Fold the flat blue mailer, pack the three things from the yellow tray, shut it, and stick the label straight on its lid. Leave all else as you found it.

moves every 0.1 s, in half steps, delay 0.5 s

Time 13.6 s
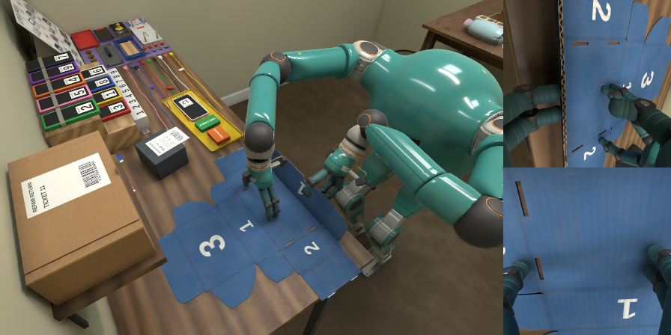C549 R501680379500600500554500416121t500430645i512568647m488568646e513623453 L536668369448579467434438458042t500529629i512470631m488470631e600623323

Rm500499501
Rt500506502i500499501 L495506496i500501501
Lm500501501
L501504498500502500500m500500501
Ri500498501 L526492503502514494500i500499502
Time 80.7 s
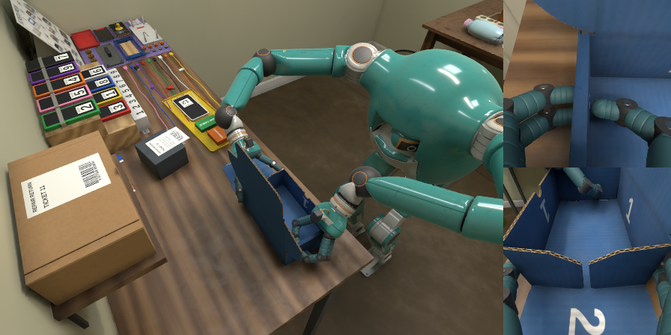C549 R504675386547545424415499447126t500421644i512579644m488576646e507644499 L525679336439570462451505587010t500513628i512485630m488486630e617616315

Rt500497498 Lt500493494i500509496m500508496
R498500499 Lt500493496i500507497m500507497
Li500507497
hold
R500500500 Lt500493496m500506497
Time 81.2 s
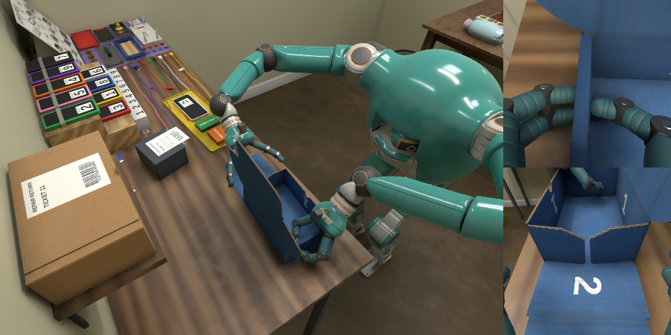C549 R500672396547545424415499447126t500410636i512589637m488587638e509644507 L525679336438569462451505587008t500511629i512485630m488486630e617616315

Li500507497
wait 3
Rt500504503i500496503m500496503
Rt500510507i500490507m500490507
Rt500515510i500485510m500485510
Rt500514509i500486509m500486509
Rt500510506i500490506m500490506
hold
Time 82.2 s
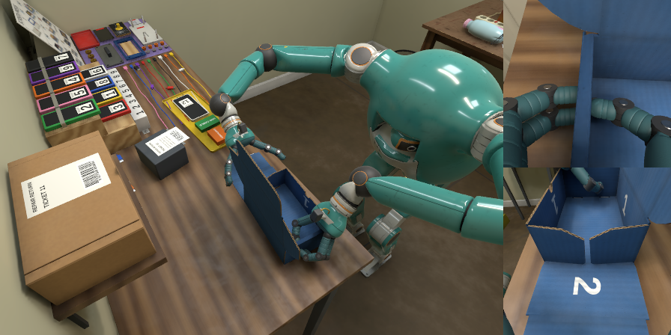C549 R500671397547545424415499447126t500407634i512592635m488591635e509643507 L525679336439569462451505587005t500510628i512488630m488488629e617616315

hold
Ri500499501
R499498502501502498500t500507500i500492500m500492500
R494490511509512495500t500512500i500487500m500487500
R492482519516520493500t500511500i500488500m500488500
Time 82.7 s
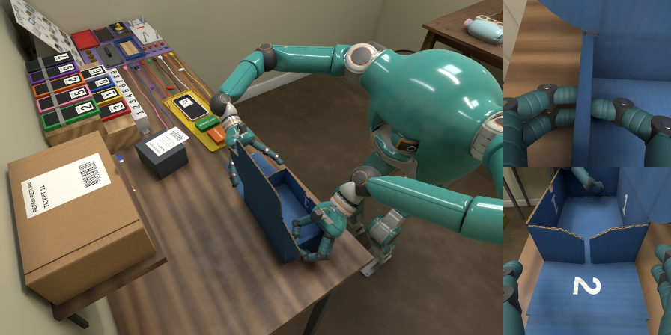C549 R500671397547545424415499447126t500423645i512576645m488575646e509644507 L525679336439569462451505587005t500510628i512488630m488488629e617616315

R491478521518520491500t500509500i500488500m500488500
R491478521518520491500t500507500i500488500m500488500
R489480522519522490500t500506500i500488500m500488500 Lt500493497i500508496m500507497
R489480522519522490500t500506499i500488500m500488500
R491480521518522491500t500507499i500488495m500488495
R489480520518522491500t500507499i500488491m500488491
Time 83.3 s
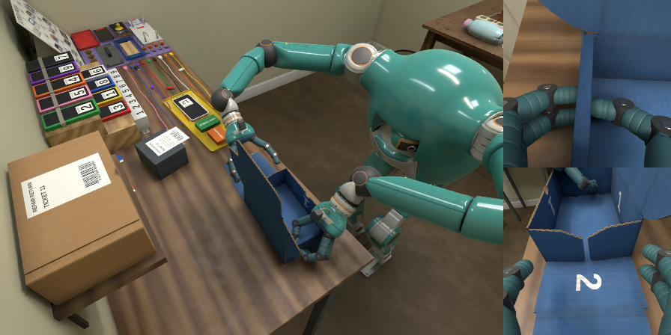C549 R499669399542548423411505454110t500435646i512563647m488563647e510640510 L525679336438569462451505587005t500510628i512488630m488488629e617616315

R489484520520524488500t500508500i500487485m500487485
R489488520523526488500t500509498i500488488m500488488
R490492518523526488500t500510494i500489492m500489492
R490496515522524489500t500510491i500489497m500490497
R490500512518520491500t500511487i500494499m500494499
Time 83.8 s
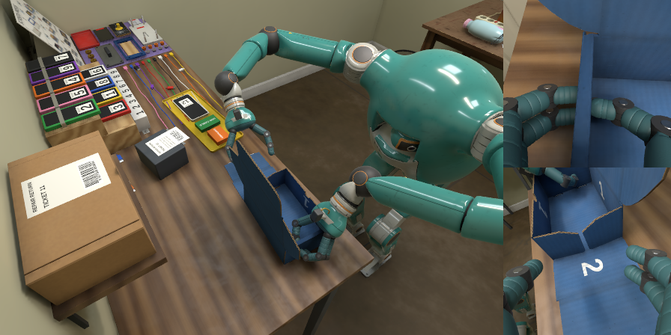C549 R496664405532558425405519475083t500445645i512546646m488545646e512631516 L525679336438569462451505587005t500510628i512488630m488488630e617616315

R492500509516518493500t500512489i500495500m500495500
R492500506513516493500t500510493i500497500m500497500
R492502506515516491500t500507497
R491504508516518493500t500506499
R492504506516520493500t500506500m500499500e499486492
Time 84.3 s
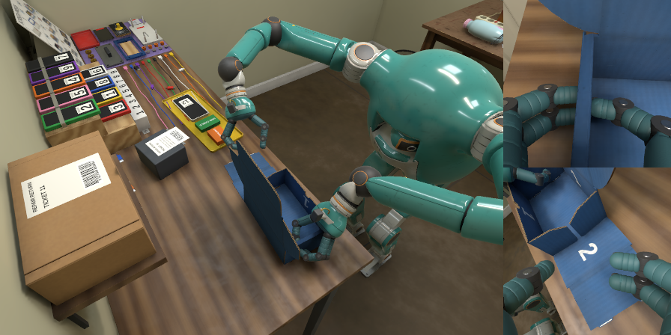C549 R494661410522569431405530500054t500458642i512529631m488528631e514625518 L525679336438569462451505587005t500510629i512488630m488488630e617616315

R492504506518520491500t500505500i500499500e501482493
R491504508518520491500t500501500e497488487
R491506508518520491500t500501499i500498499m500498499e496494486
R491508508518520491500t500501500i500500501m500500501e496494486
R492506506516520493500t500501500i500501500m500500501
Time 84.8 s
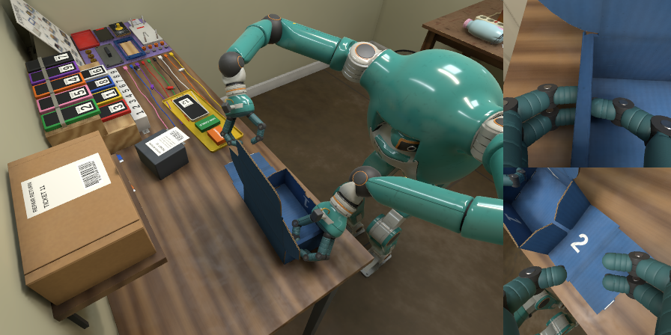C549 R491661413516578439410536523031t500473629i512522630m488522630e514622517 L525679336438569461451505587005t500510629i512488630m488488630e617616315

R493508505516518493500m500501501
R493508505515516491500
R492508506513516493500
R493508505513516493500
R495510503513516493500
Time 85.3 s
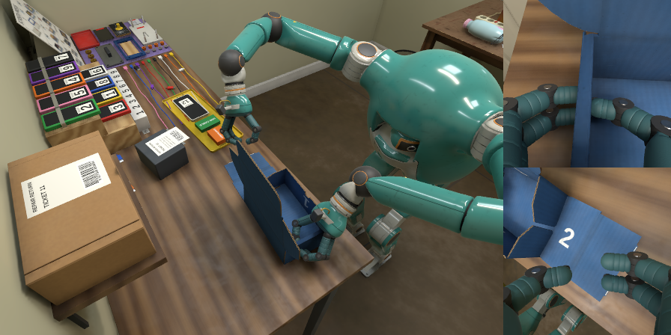C549 R489662416512586450419538545026t500477629i512520630m488521630e513619514 L525679336438569462451505587005t500510629i512488630m488488630e617616315

R492514504513516493500
R491520505516520493500
R492534506522524489500
R495544503522524489500
R497552500516518493500
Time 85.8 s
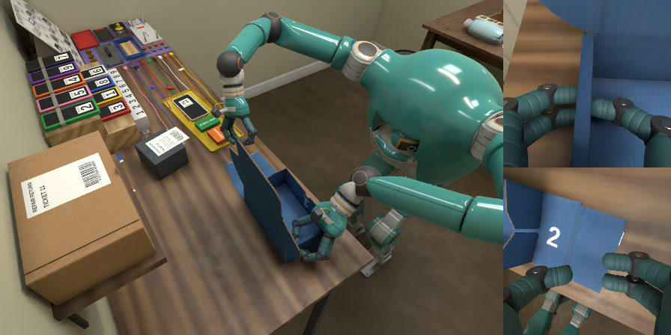C549 R487664418510591460431535563026t500478629i512522630m488521631e512618510 L525679336438569461451505587005t500510629i512488630m488488630e617616315

R498544499509512495500
R497526500505506497500
Lt500494497i500508495
hold
hold
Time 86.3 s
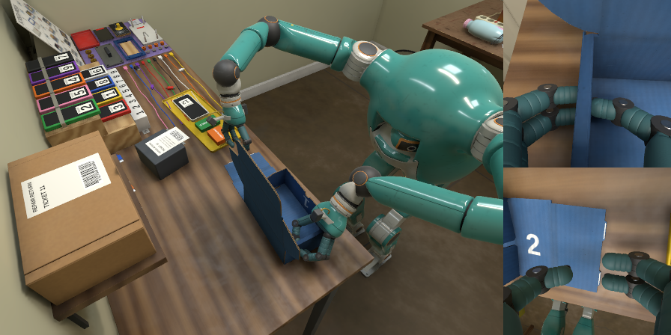C549 R486672420512596474447529580026t500478629i512522630m488521631e510619504 L525679336438569461451505587005t500510629i512488630m488488630e616616315

R512518502500504500500
R520534504500506500500e503500513
R516536503
R507526495
R504516488
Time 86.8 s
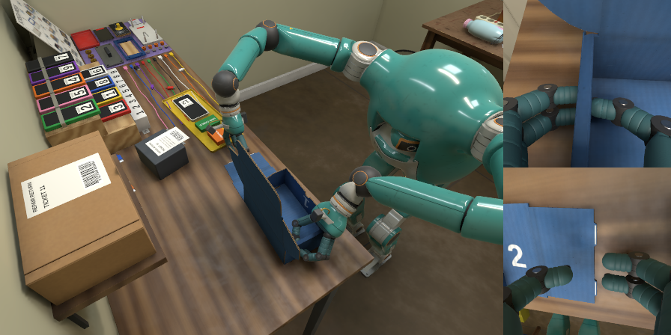C549 R485677420513597477453526584026t500478629i512522630m488521631e509621501 L525679336438569461451505587005t500510629i512488630m488489630e617616315

R508510484i500500501 L500516497
R510510482
R510508482497500497500
R506498487486500491500
R505486491473500486500
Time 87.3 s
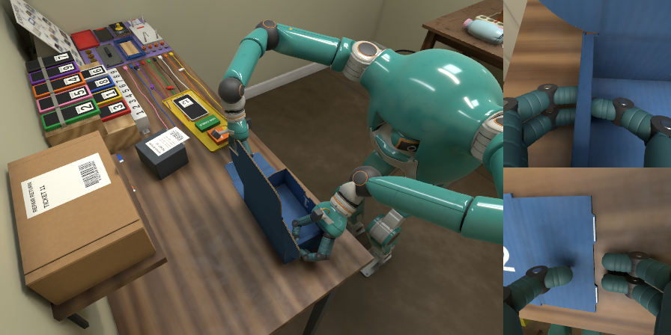C549 R488683420511597477455526586026t500478629i512521630m488521630e509621503 L525679336438569461451505587005t500510629i512488630m488489630e616616315

R502482494467500483500i500497500m500497500
R502480494465500482500i500495499m500495499
R502478494465498482500i500494499m500494499
R504478493467498483500i500493498m500493498
R502478491467500483500i500492498m500492498
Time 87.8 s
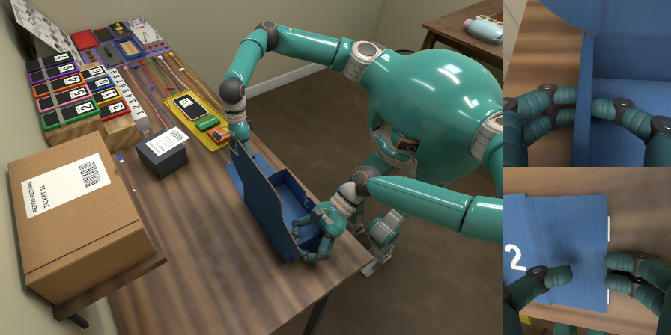C549 R490683417513596474456529585029t500478629i512524631m488524631e509622502 L525679336438569461451505587005t500510629i512488630m488488630e616616315

R503478490467500481500m500492498
R506480487467500481500i500494499
R507480485467500483500
R507482485467500483500
R507484485467498483500m500499501
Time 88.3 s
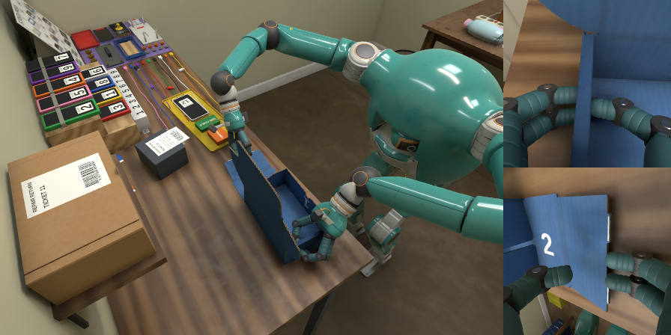C549 R490677417527581448462558572030t500478629i512525632m488525632e511626513 L525679335439569461451505587005t500510629i512488630m488488630e617616315

R507486482467498483500i500501501m500501501
R508486481468500482500i500503501m500502502e502542507 Lt500495498i500509495m500508496
R509492479471500484500i500504502m500504502e500550503
R509502479479500488500i500505502m500505503e498550496
R511516478488500493500i500506503m500506504e499546494
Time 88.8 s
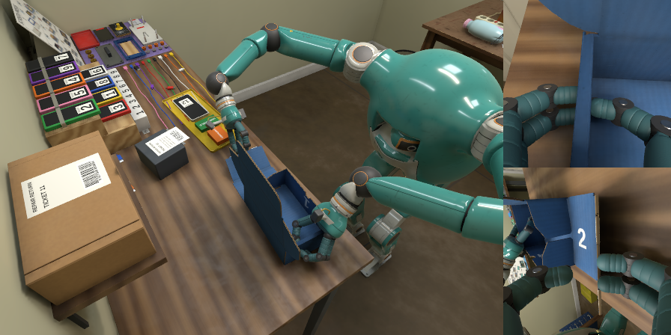C549 R491671416537558428473582551022t500478629i512517629m488517629e513631518 L525679335439569461451505587005t500510629i512488630m488488630e617616315

R508520478493500496500m500506504e498536490
R504512488i500501501m500503502e499522494
R501496493499502502500t500497501i500502500m500504501e502506501
R507462485502510504500i500502499m500503499e504490511
R514428473504518508500t500497500i500503499m500502498e506478518
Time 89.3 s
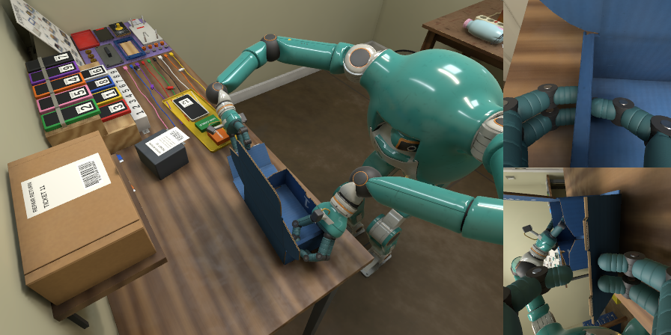C549 R493668411544531416486595528024t500478629i512519630m488519630e513641519 L525679335439569461451505587005t500510629i512488630m488489630e617616315

R519422464502518510500t500497500i500504499m500501498e504484511
R520434460499516507500t500497500m500501498e498484499
R524450452499514504500i500502500
R526460446501512506500m500500499
R530470442501512506500
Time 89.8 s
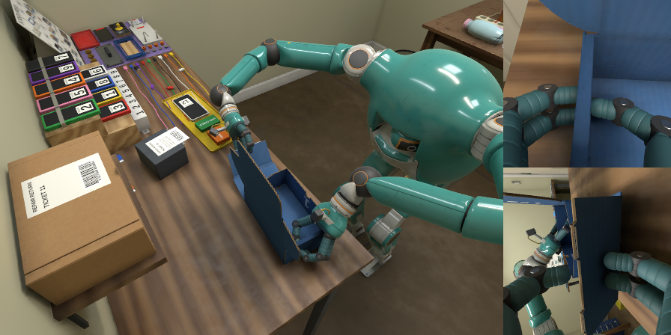C549 R495664407540531414486595528032t500476630i512523631m488526632e514645519 L525679335439569461451505587005t500510629i512488630m488489630e617616315

R531480440500512503500t500502500i500497500m500497500
R532496438500512503500t500503499i500499500m500499500
R530512442501512506500t500506498i500497499m500497499
R514526470501510506500t500508496i500495498m500495498
R497532503500506503500t500509497i500493498m500494499
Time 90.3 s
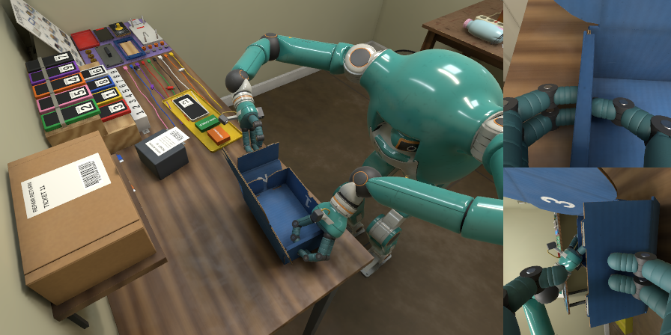C549 R501649395525534410483594531037t500473630i512527630m488528630e513639518 L525679336438569461451505587005t500510629i512489630m488489630e617616315

R493524512i500494498
Rt500505499i500495499m500496500
Rt500504499i500496499m500497500
Rt500494503i500503502m500503503
Ri500504503m500504504
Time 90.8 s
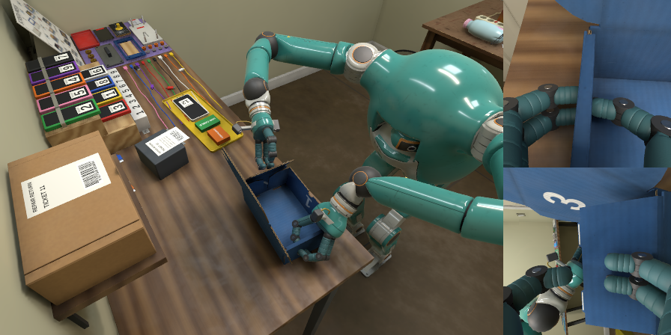C549 R508651382514536408482593533026t500479627i512523629m488522628e510634510 L525679336438569461451505587005t500510629i512489630m488489630e616616315

R497504500500502500500t500490503i500507503m500508504
R492512509500504500500m500508503
R490518518499506502500m500507502
R490524515499506502500t500495501i500504500m500509501
R491524508t500497501i500502500m500507501
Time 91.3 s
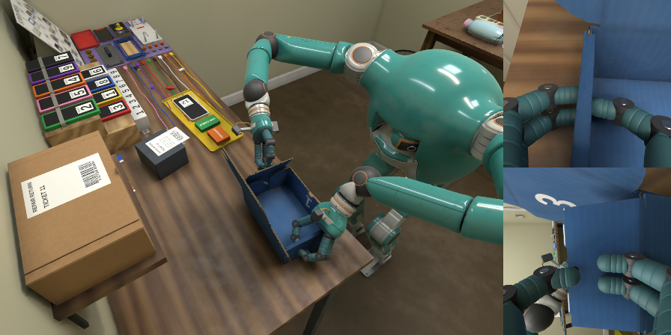C549 R507653384514536408482593533018t500483627i512518628m488518628e510635512 L525679336438569461451505587005t500510629i512489630m488489630e616616315

R494526498505504504500t500494501i500506500m500510500
R496526492509506508500t500497500i500503500m500506500
R500522487518506512500t500494500i500506500m500509500
R500518487524506515500t500495501m500505500e491458472
R498512490520504514500t500496501m500499500e494468479
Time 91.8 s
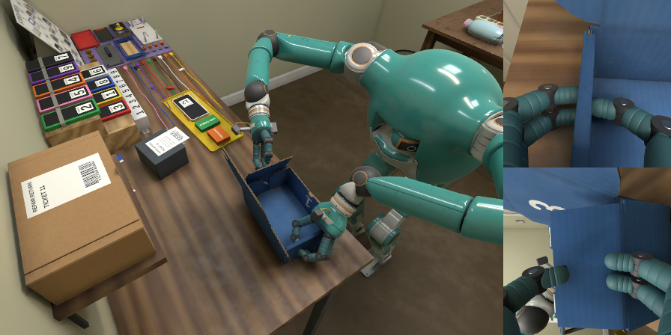C549 R505656387510535407483593533035t500474629i512525631m488527631e512635515 L525679336438569461451505587005t500510629i512489630m488489630e616616315

R497506495514504509500t500497500m500496499e497484485
R498506496511502506500
R499504494511502506500e494504488
R503506490511500506500e493534484 Le500512497
R506506489509498508500m500499500e490574481
